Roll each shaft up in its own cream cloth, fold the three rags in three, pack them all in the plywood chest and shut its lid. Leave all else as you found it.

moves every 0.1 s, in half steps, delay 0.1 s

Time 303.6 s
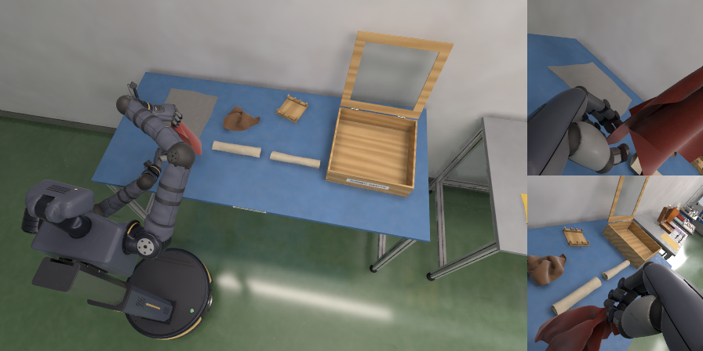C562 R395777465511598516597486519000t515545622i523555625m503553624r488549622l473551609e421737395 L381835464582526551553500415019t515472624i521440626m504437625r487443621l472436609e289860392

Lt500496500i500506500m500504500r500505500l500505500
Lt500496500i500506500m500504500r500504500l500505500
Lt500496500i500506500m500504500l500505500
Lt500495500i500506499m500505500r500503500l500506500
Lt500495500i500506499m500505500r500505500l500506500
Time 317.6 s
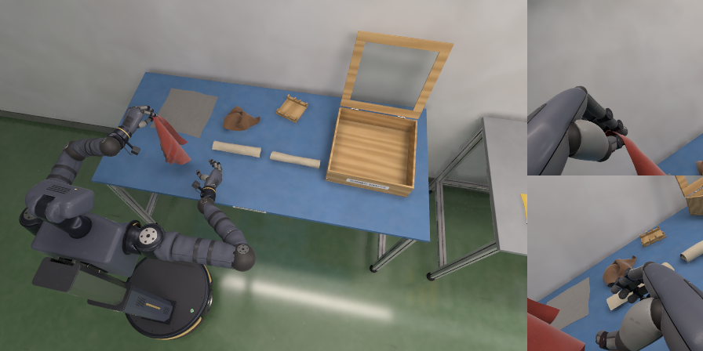C562 R420826434444538574577492563055t515512625i521582625m504582625r488582622l473585609e471788321 L377766462541564565472576442000t513459624i523451625m503451625r487453621l472451609e284796439

hold
hold
hold
hold
hold
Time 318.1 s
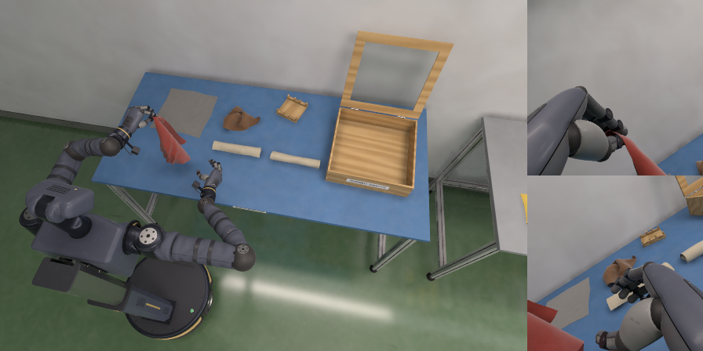C562 R420826434444538574577492563055t515512625i521582625m504582625r488582622l473585609e471788321 L377766462541564565472576442000t513459624i523451625m503451625r487453621l472451609e284796439

hold
hold
hold
hold
hold
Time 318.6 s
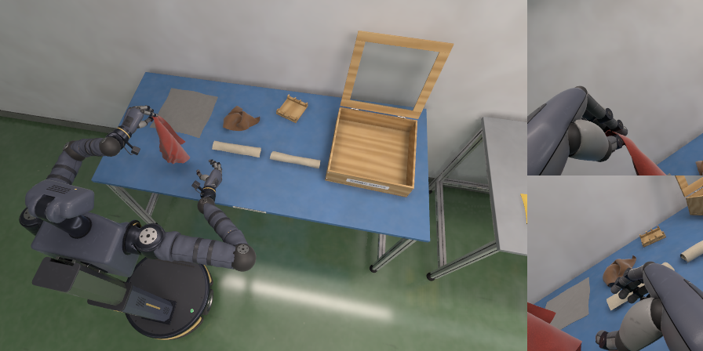C562 R420826434444538574577492563055t515512625i521582625m504582625r488582622l473585609e471788321 L377766462541564565472576442000t513459624i523451625m503451625r487453621l472451609e284796439

hold
hold
hold
hold
hold
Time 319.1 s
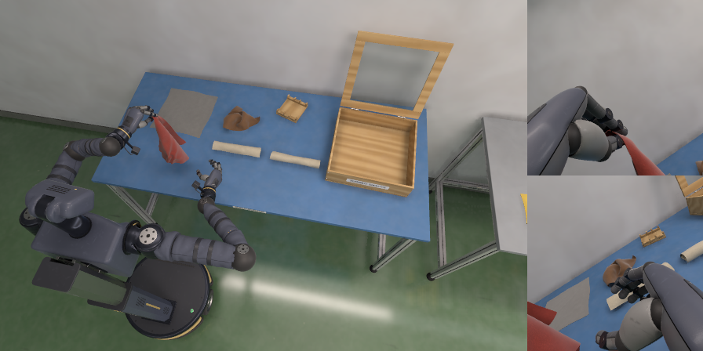C562 R420826434444538574577492563055t515512625i521582625m504582625r488582622l473585609e471788321 L377766462541564565472576442000t513459624i523451625m503451625r487453621l472451609e284796439

hold
hold
hold
hold
hold
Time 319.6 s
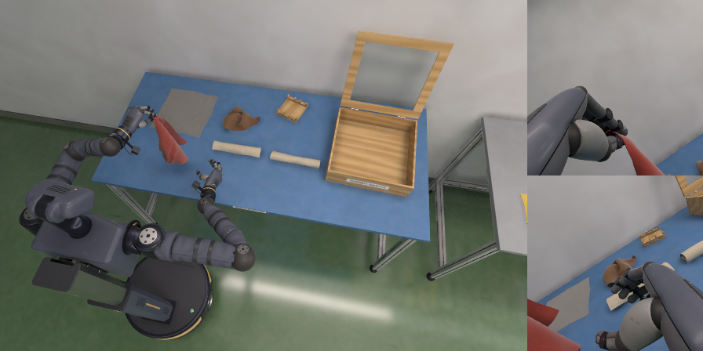C562 R420826434444538574577492563055t515512625i521582625m504582625r488582622l473585609e471788321 L377766462541564565472576442000t513459624i523451625m503451625r487453621l472451609e284796439

hold
hold
hold
hold
hold
hold
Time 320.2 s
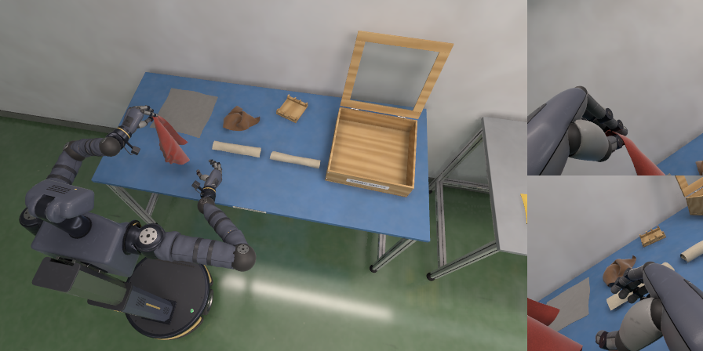C562 R420826434444538574577492563055t515512625i521582625m504582625r488582622l473585609e471788321 L377766462541564565472576442000t513459624i523451625m503451625r487453621l472451609e284796439

hold
hold
hold
hold
hold
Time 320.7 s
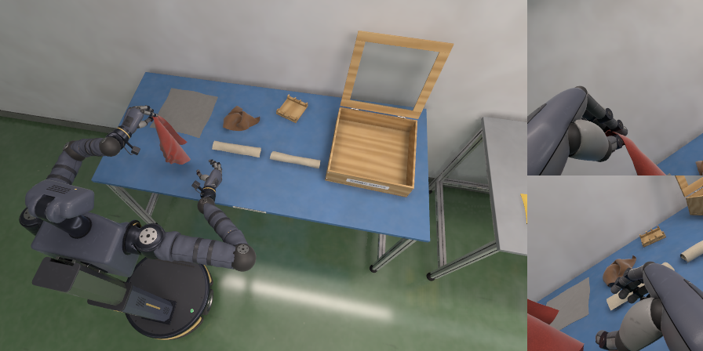C562 R420826434444538574577492563055t515512625i521582625m504582625r488582622l473585609e471788321 L377766462541564565472576442000t513459624i523451625m503451625r487453621l472451609e284796439

hold
hold
hold
hold
hold
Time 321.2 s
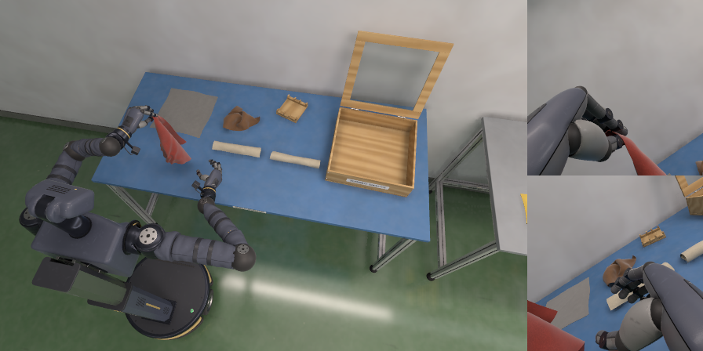C562 R420826434444538574577492563055t515512625i521582625m504582625r488582622l473585609e471788321 L377766462541564565472576442000t513459624i523451625m503451625r487453621l472451609e284796439

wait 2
R499500502
R498502503498498499500
R495504504497496498500
R495504504497496498500
R494504505495496496500
R491506508494494498500
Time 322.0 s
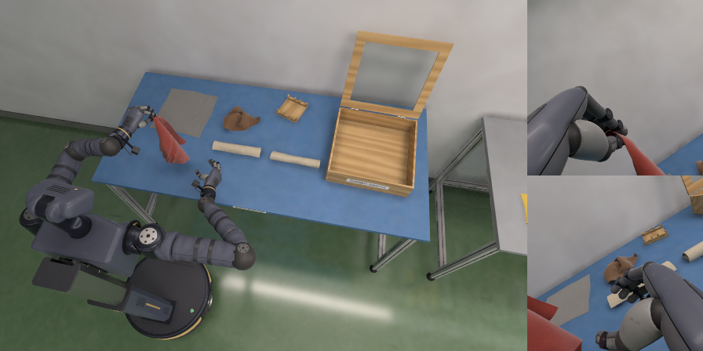C562 R419827435442541571575492566055t515512625i521582625m504582625r488582622l473585609e471788323 L377766462541564565472576442000t513459624i523451625m503451625r487453621l472451609e284796439

R488506509494492498500
R488506509495492496500
R485506509495492496500
R483506509494492498500e502504517
R481504511494490501500e501504516
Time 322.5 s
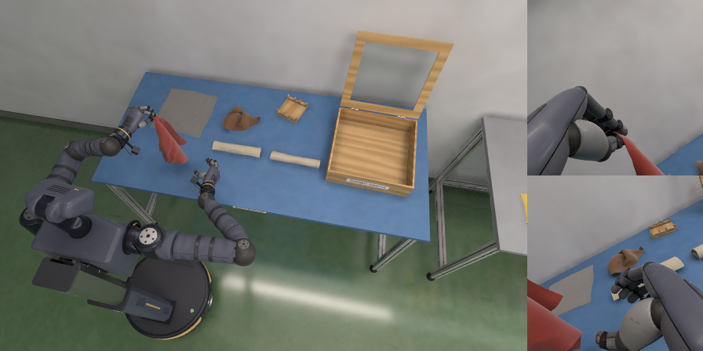C562 R415829438438546564569494572055t515512625i521582625m504582625r488582622l473585609e471788327 L377766462541564565472576442000t513459624i523451625m503451625r487453621l472451609e284796439

R481504511494490501500e501504516
R481504511496490502500
R481502508498490503500
R483500509498490503500
R485498509499490504500
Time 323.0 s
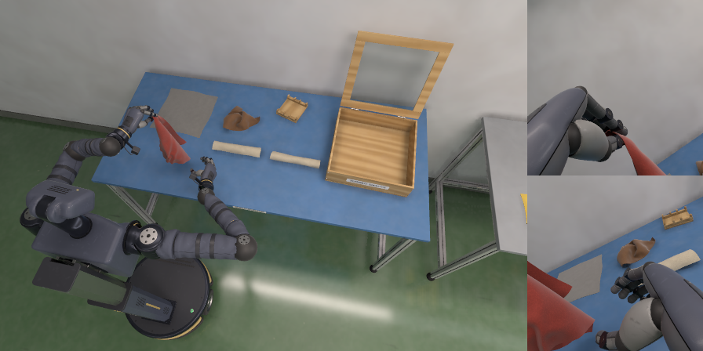C562 R410830440431547556562498578055t515512625i521582625m504582625r488582622l473585609e472789331 L377766462541564565472576442000t513459624i523451625m503451625r487453621l472451609e284796439

R487496507499492504500
R491494505501492506500
R495492506502494507500
R501492506502496507500
R503492502502496507500
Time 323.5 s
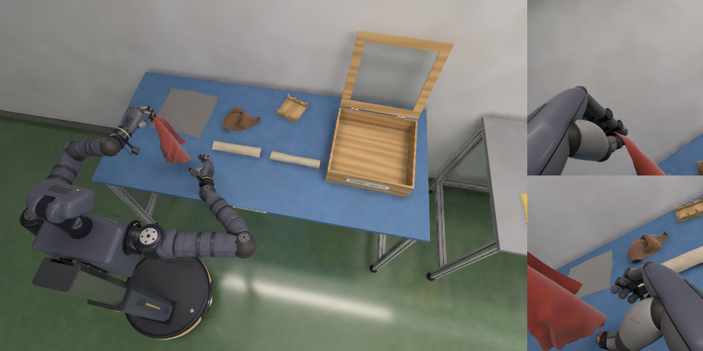C562 R408828442425542551557500582055t515512625i521582625m504582625r488582622l473585609e472789333 L377766462541564565472576442000t513459624i523451625m503451625r487453621l472451609e284796439

R509490502504498508500
R512490501504500508500
R516490499504500505500
R518490499504500505500
R518490499505502504500
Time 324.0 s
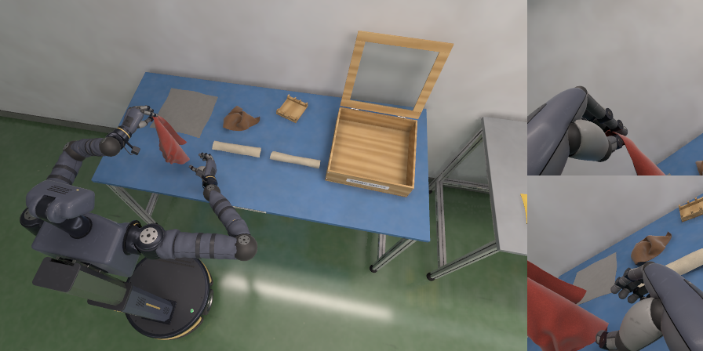C562 R411825442422536552556502583055t515512625i521582625m504582625r488582622l473585609e472789330 L377766462541564565472576442000t513459624i523451625m503451625r487453621l472451609e284796439

R518490499505504504500
R517492498505502504500
R515492497503502502500e499498489
R514494498503502502500
R511496499
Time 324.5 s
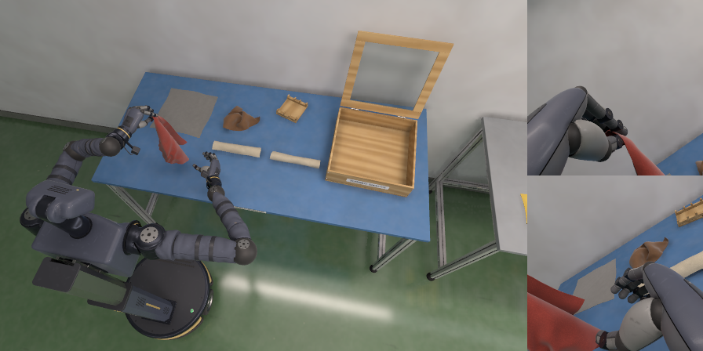C562 R416823442423532555558500582055t515512625i521582625m504582625r488582622l473585609e471789326 L377766462541564565472576442000t513459624i523451625m503451625r487453621l472451609e284796439

R507498498
Re486590469
hold
R500500500502502501500
hold
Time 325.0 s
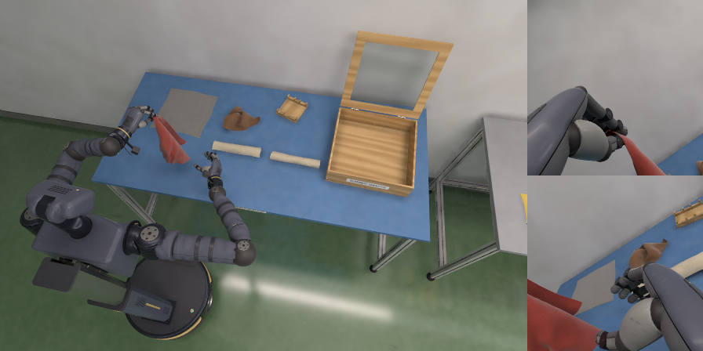C562 R417822442423532555558500581055t515512625i521582625m504582625r488582622l473585609e471788325 L377766462541564565472576442000t513459624i523451625m503451625r487453621l472451609e284796439

hold
hold
hold
hold
R500500500500500500500 L500498500500510503500
L503498500500520503500
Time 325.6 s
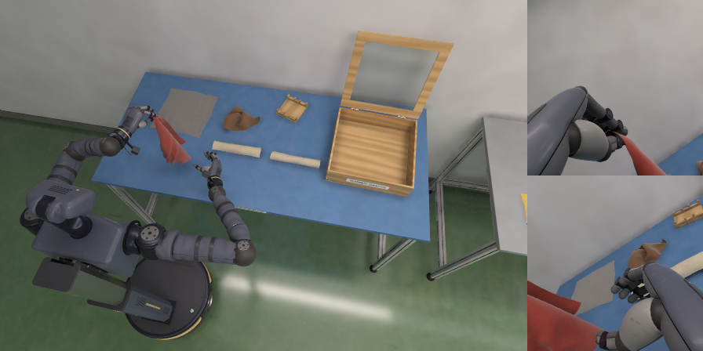C562 R417822442423532555559501581055t515512625i521582625m504582625r488582622l473585609e471788326 L377766462542564564472576442000t513459624i523451625m503451625r487453621l472451609e283796439

L502500501499524502500
L502500501498526503500
L502498501498526503500
L503500502498526503500
L504500501498524503500
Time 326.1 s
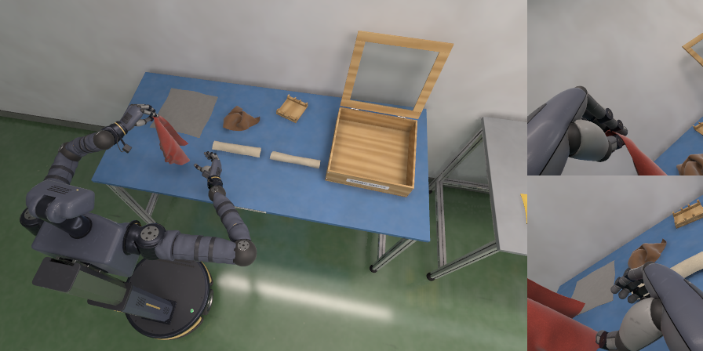C562 R417822442423532555559501581055t515512625i521582625m504582625r488582622l473585609e471788326 L378766462553567552457574449000t513459624i523451625m503451625r487453621l472451609e276798439

L503500502498524503500
L503498502499526502500
L503498502499524502500
L504500501499524504500
L503500502499526504500e480486500
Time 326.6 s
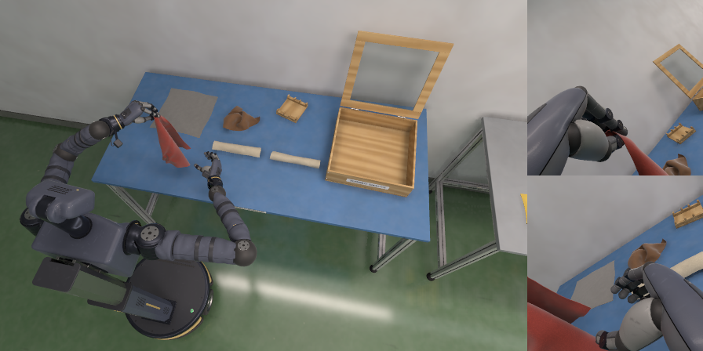C562 R417822442423532555559501581055t515512625i521582625m504582625r488582622l473585609e471788326 L380766462562569538444572460000t513459624i523451625m503451625r487453621l472451609e271798439

L503500502498526503500
L503498502498524503500
L503498502498524503500
L504498501499524502500
L504500501499524502500
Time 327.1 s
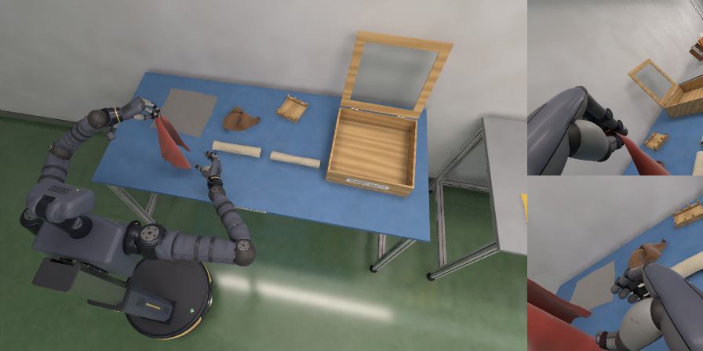C562 R417822442423532555559501581055t515512625i521582625m504582625r488582622l473585609e471789326 L381766462566572521433569473000t513459624i522451625m503450625r487453621l472451609e268795439

L504500501498526503500
L506500502498526503500
L506498502498524503500
L506500502498524503500
L504500501499524504500
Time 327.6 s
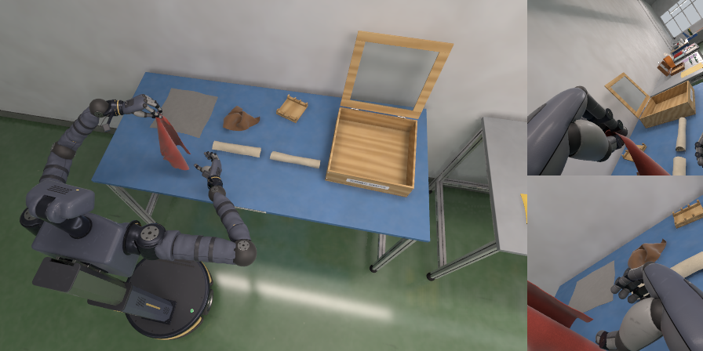C562 R417823442423532555559501581055t515512625i521582625m504582625r488582622l473585609e471789326 L382766462567574506427567486000t512459624i522451625m503450625r487453621l472451609e272795439

L504500501499524504500
L504498501498524503500
L506500502498524503500
L506500502499524502500
L504498501499514502500
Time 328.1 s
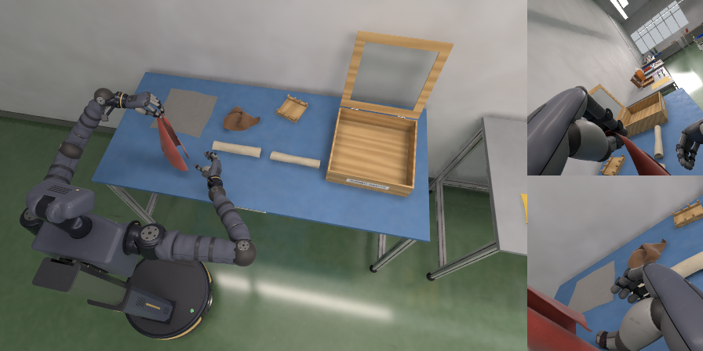C562 R417823442423532555559501581055t515512625i521582625m504582625r488582622l473585609e471789326 L384766462564576488424565504000t512459624i522451625m503450626r487453621l472451609e283794440

hold
hold
L497500500500500500500
hold
hold
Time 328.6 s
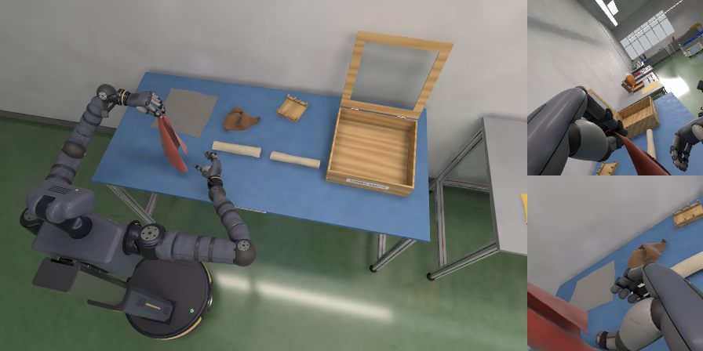C562 R417822442423532555559501581055t515512625i521582625m504582625r488582622l473585609e471789326 L384765462563576485424564507000t512459624i522451625m503450626r487453621l472451609e284793440

hold
hold
hold
hold
hold
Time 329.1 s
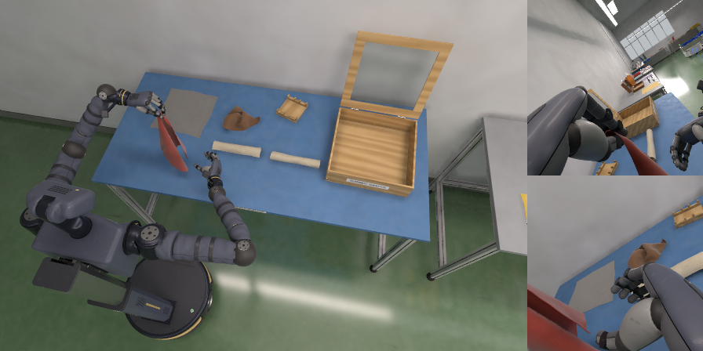C562 R417822442423532555559501581055t515512625i521582625m504582625r488582622l473585609e471789326 L384765462563576485424564507000t512459624i522451625m503450626r487453621l472451609e284793440

hold
hold
hold
hold
hold
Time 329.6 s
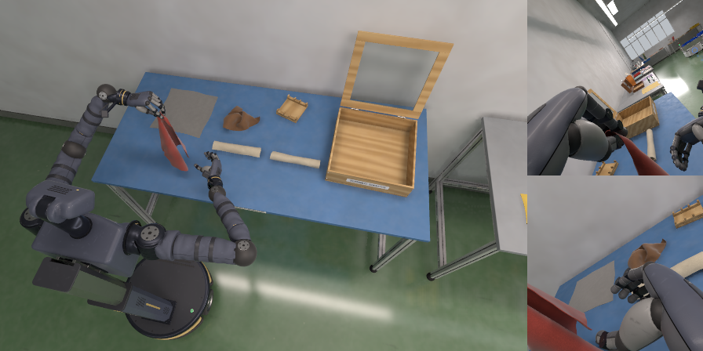C562 R417822442423532555559501581055t515512625i521582625m504582625r488582622l473585609e471789326 L384766462563576485424564507000t512459624i522451625m503450626r487453621l472451609e284793440

hold
hold
hold
hold
hold
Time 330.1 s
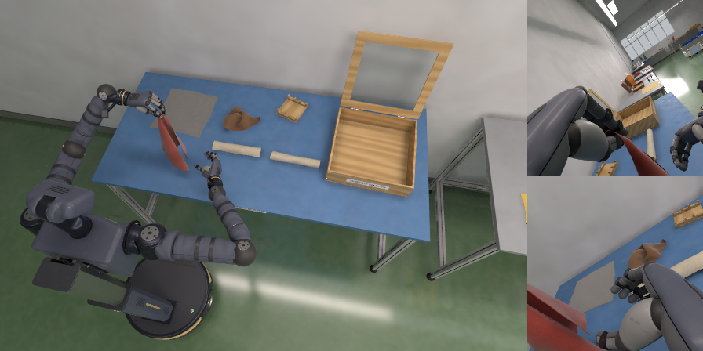C562 R417823442423532555559501581055t515512625i521582625m504582625r488582622l473585609e471789326 L384766462563576485424564507000t512459624i522451625m503450626r487453621l472451609e284793440

hold
hold
hold
hold
hold
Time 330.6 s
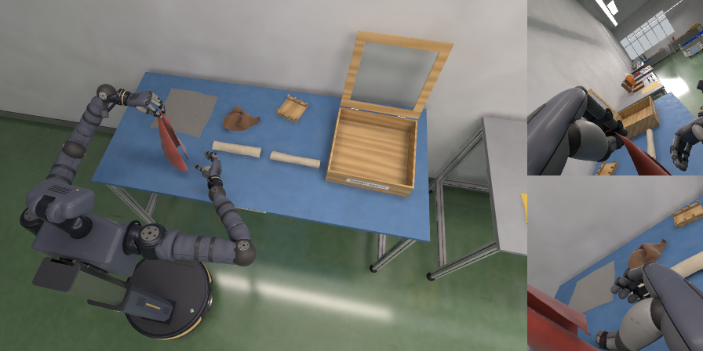C562 R417823442423532555559501581055t515512625i521582625m504582625r488582622l473585609e471789326 L384766462563576485424564507000t512459624i522451625m503450626r487453621l472451609e284793440

hold
hold
hold
hold
hold
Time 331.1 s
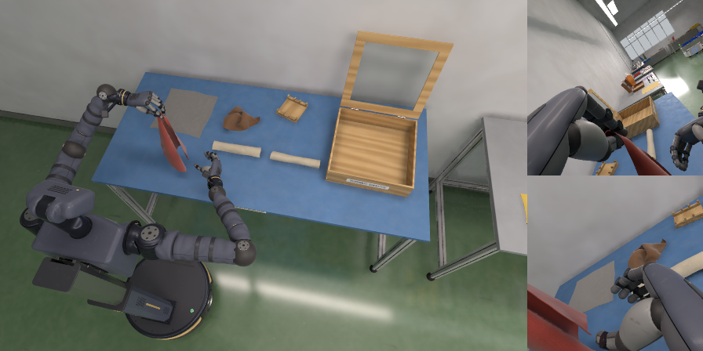C562 R417823442423532555559501581055t515512625i521582625m504582625r488582622l473585609e471789326 L384766462563576485424564507000t512459624i522451625m503450626r487453621l472451609e284793440

hold
hold
hold
hold
hold
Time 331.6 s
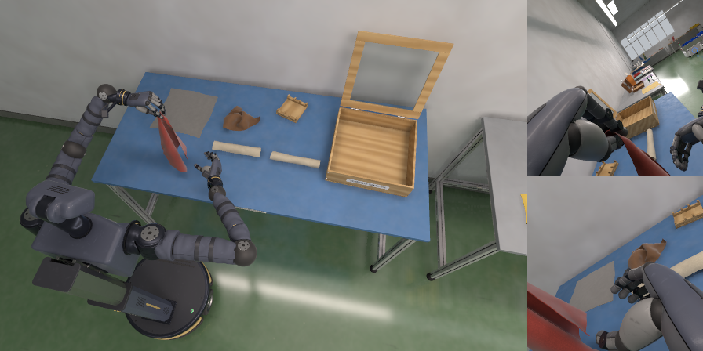C562 R417823442423532555559501581055t515512625i521582625m504582625r488582622l473585609e471789326 L384766462563576485424564507000t512459624i522451625m503450626r487453621l472451609e284793440

hold
hold
hold
hold
hold
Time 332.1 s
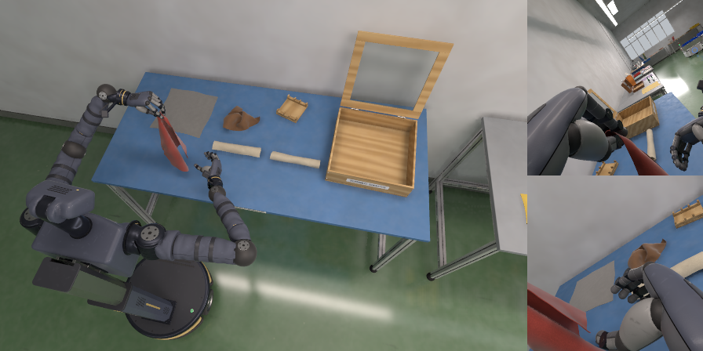C562 R417823442423532555559501581055t515512625i521582625m504582625r488582622l473585609e471789326 L384766462563576485424564507000t512459624i522451625m503450626r487453621l472451609e284793440

hold
hold
hold
hold
hold
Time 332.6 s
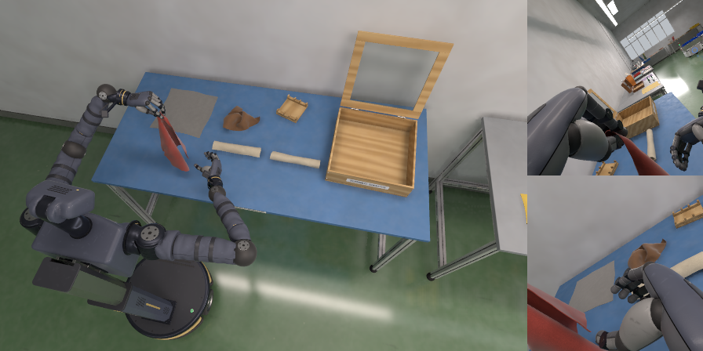C562 R417823442423532555559501581055t515512625i521582625m504582625r488582622l473585609e471789326 L384766462563576485424564507000t512459624i522451625m503450626r487453621l472451609e284793440

hold
hold
hold
hold
hold
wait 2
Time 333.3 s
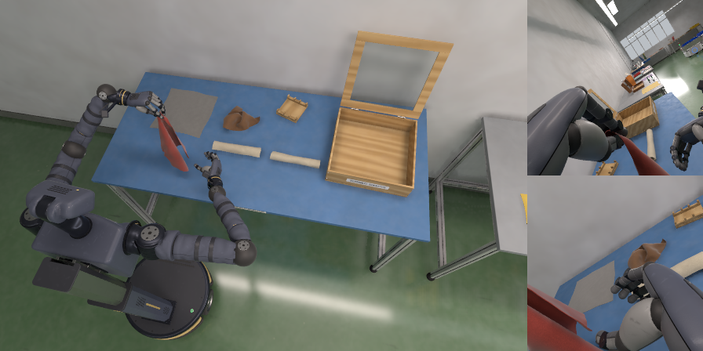C562 R417823442423532555559501581055t515512625i521582625m504582625r488582622l473585609e471789326 L384766462563576485424564507000t512459624i522451625m503450626r487453621l472451609e284793440

hold
hold
hold
hold
hold
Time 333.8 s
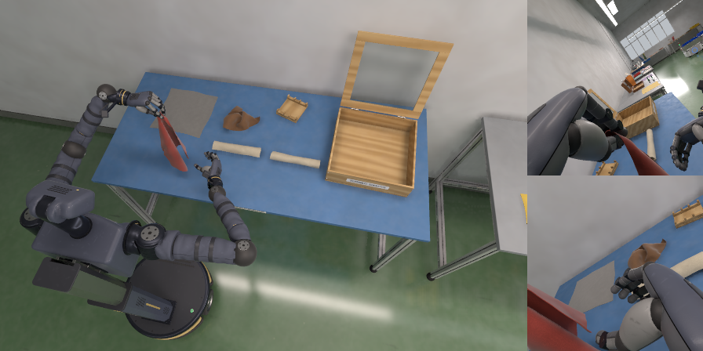C562 R417823442423532555559501581055t515512625i521582625m504582625r488582622l473585609e471789326 L384766462563576485424564507000t512459624i522451625m503450626r487453621l472451609e284793440

hold
hold
hold
hold
hold
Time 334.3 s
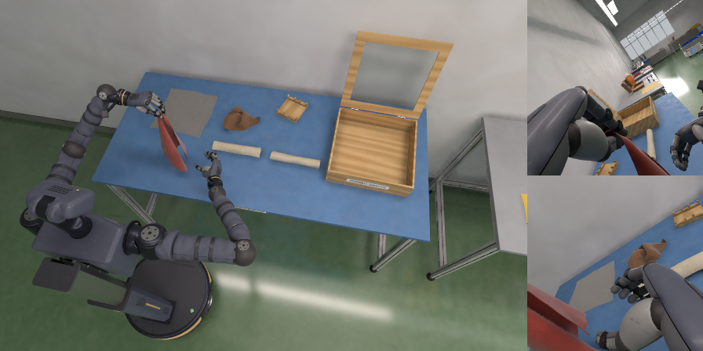C562 R417823442423532555559501581055t515512625i521582625m504582625r488582622l473585609e471789326 L384766462563576485424564507000t512459624i522451625m503450626r487453621l472451609e284793440

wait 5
R483504502498504499500t500508500i500494500m500494500r500494500l500494500
R466508504498508499500t500513500i500488500m500488500r500488500l500488500
R458510505498510499500i500488500m500488500r500488500l500488500
R459512506500510500500t500505500i500495500m500495500r500494500l500496500
R461512508500510500500t500501499i500499500r500497500l500497500
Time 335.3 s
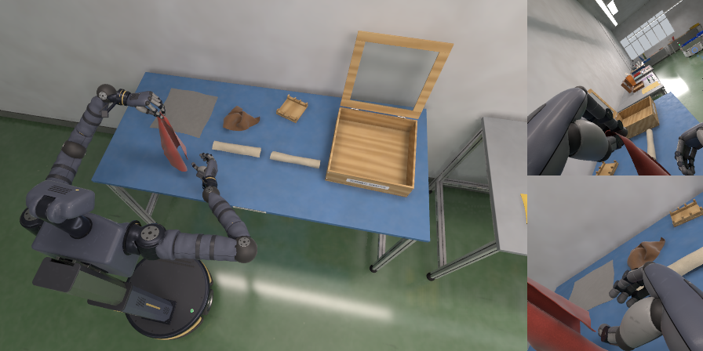C562 R410824443427533560563501577032t515523625i521571625m504571625r488571622l473573609e472791332 L384766462563576485424564507000t512459624i522451625m503450626r487453621l472451609e284793440

R464510507500508500500t500507498i500496499m500498499
R465510513500506500500t500502500i500497500m500497500
R467508520500506500500t500506499i500496500m500498500
R472508526t501512497i500493499m500496499
R477508530t500498500i500501500m499500500
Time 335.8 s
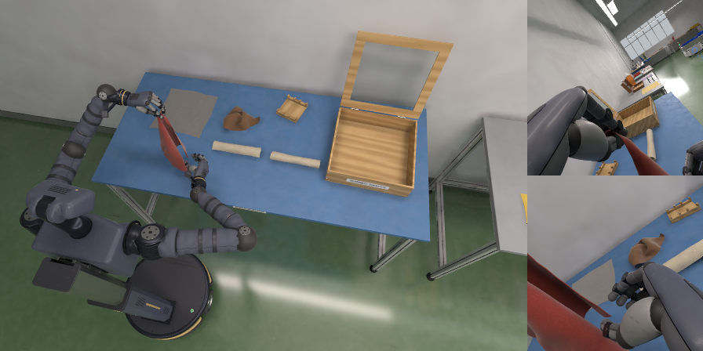C562 R401827446431533564568501573026t515527624i521568625m504569625r488569622l473571609e471795342 L384765462563576485424564507000t512459624i522451625m503450626r487453621l472451609e284793440

R478506531e492524539
R479504530m500502501e491528534
R486502517
hold
R500500500
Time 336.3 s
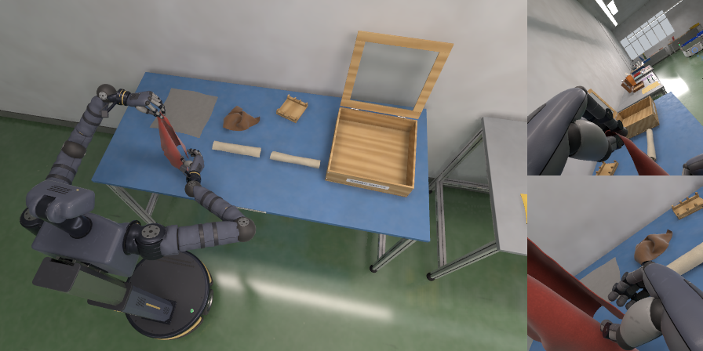C562 R396829453431533564568501573028t515526624i521568625m504569625r488569622l473571609e469801351 L384766462563576485424564507000t512459624i522451625m503450626r487453621l472451609e284793440

hold
hold
hold
hold
hold
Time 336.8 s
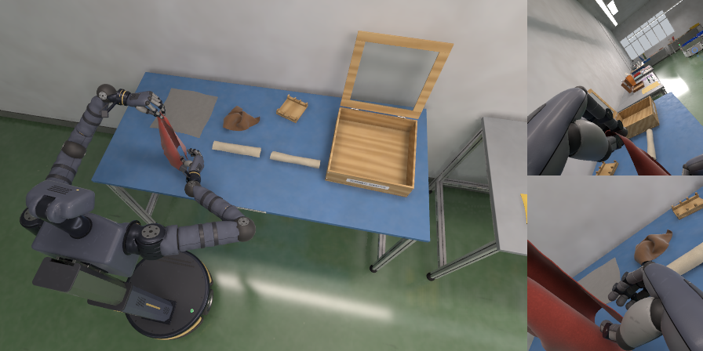C562 R396829453431533564568501573028t515525624i521568625m504569625r488569622l473571609e469801351 L384766462563576485424564507000t512459624i522451625m503450626r487453621l472451609e284793440

hold
Rt500505500i500495500m500495500r500494500l500495500
hold
Ri500495500m500495500r500494500l500495500
Rt500504500i500495500m500495500r500494500l500495500
Ri500495500m500495500r500494500l500495500
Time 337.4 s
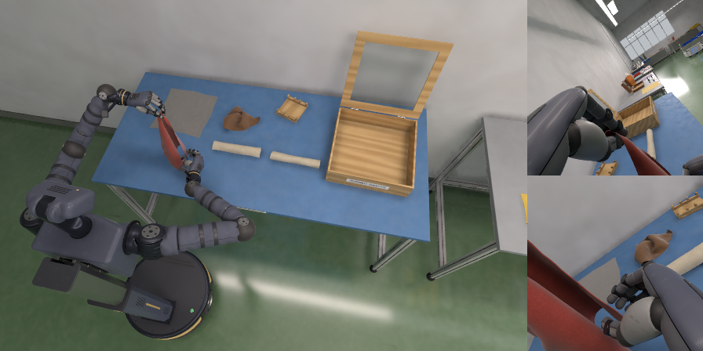C562 R396829453431533564568501573017t515531624i521563625m504563626r488562622l473565609e469801351 L384766462563576485424564507000t512459624i522451625m503450626r487453621l472451609e284793440

Rt500503500i500495500m500494500r500494500l500495500
Rt500503500i500495500m500494500r500494499l500495500
Rt500504500i500495500m500494500r500494499l500495500
Rt500504500i500495500m500494500r500495500l500495500
Rt500504501i500494500m500495500l500495500
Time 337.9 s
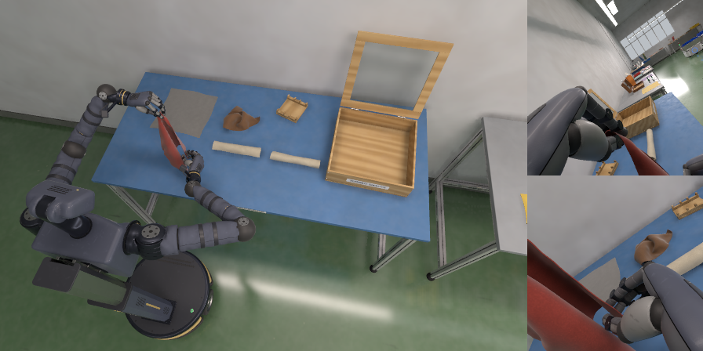C562 R396829453431533564568501573004t515536624i521555626m504554626r488553621l472557609e469801351 L384766462563576485424564507000t512459624i522451625m503450626r487453621l472451609e284793440

Rt500504500i500494499m500494499r500495500l500495500
Rt500505500i500494499m500494500r500495500l500495500
Rt500507500i500495499l500495500
hold
Rt500507498m500497499
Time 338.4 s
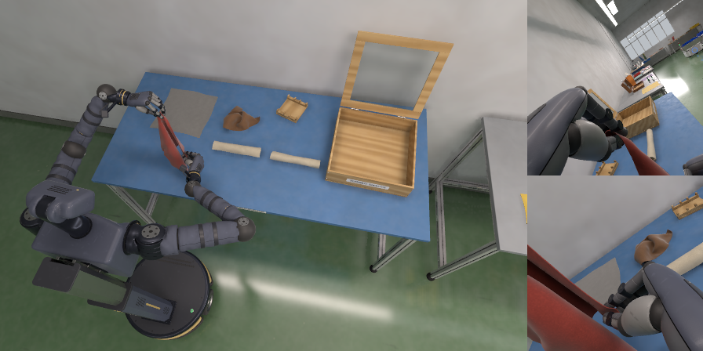C562 R396829453431533564568501573000t515538626i521551626m504549627r488547622l472550609e469801351 L384766462563576485424564507000t512459624i522451625m503450626r487453621l472451609e284793440

Rt501514495i499492497m500495497
Rt502520492i499488495m501493496
Rt503522491i499487495
Rt503521492
hold
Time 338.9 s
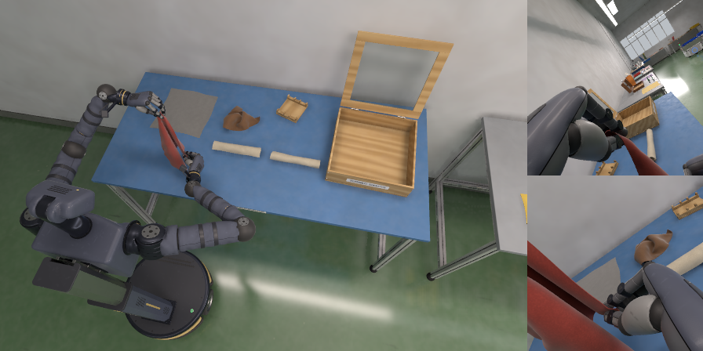C562 R396829453431533564568501573000t515540625i523549625m504548627r488547622l472549609e469801351 L384766462563576485424564507000t512459624i522451625m503450626r487453621l472451609e284793440

Ri497490496
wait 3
Ri497490496
hold
R505494496500498497500 L499502494
R525480487495494486500 L503510480502498501500e489504501
